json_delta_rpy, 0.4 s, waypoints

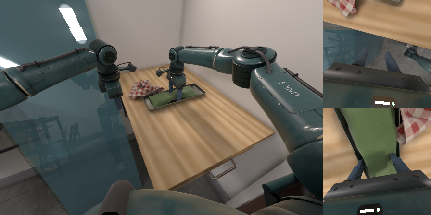R 624 -243 849, -1 -1 -100, 99 15 -1, 76. L 554 41 915, 13 2 -99, -98 -14 -13, 49. Base. Head -16 42. Camera 110 -23 1251, 72 -20 -67, -27 -96 0

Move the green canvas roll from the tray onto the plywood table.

{"right": {"position": {"x": 0.3, "y": -0.8, "z": -8.7}}, "left": {"position": {"x": 0.0, "y": 0.1, "z": 0.0}}}
